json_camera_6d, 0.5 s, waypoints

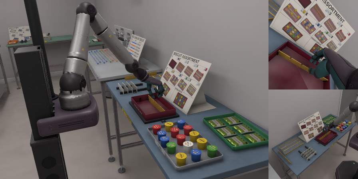R 124 37 1439, 15 93 34, 95 -23 20, 17, tips 15 31 124, 24 62 126, 7 63 125, -10 40 66, -22 39 60. Base. Camera 1460, -7 -94 -34
{"arm": {"position": [0.124, 0.037, 1.439], "rotation": [-0.268, -0.293, 0.918, 0.952, -0.229, 0.205], "gripper": 0.017, "thumb": [0.015, 0.031, 0.124], "index": [0.024, 0.062, 0.126], "middle": [0.007, 0.063, 0.125], "ring": [-0.010, 0.040, 0.066], "little": [-0.022, 0.039, 0.060]}, "base": [0.000, 0.000, 0.000]}

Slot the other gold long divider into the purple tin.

{"arm": {"position": [0.125, 0.035, 1.437], "rotation": [-0.268, -0.292, 0.918, 0.952, -0.229, 0.205], "gripper": 0.017, "thumb": [0.015, 0.031, 0.124], "index": [0.024, 0.062, 0.126], "middle": [0.007, 0.063, 0.125], "ring": [-0.010, 0.040, 0.066], "little": [-0.021, 0.039, 0.060]}, "base": [0.000, 0.003, 0.000]}
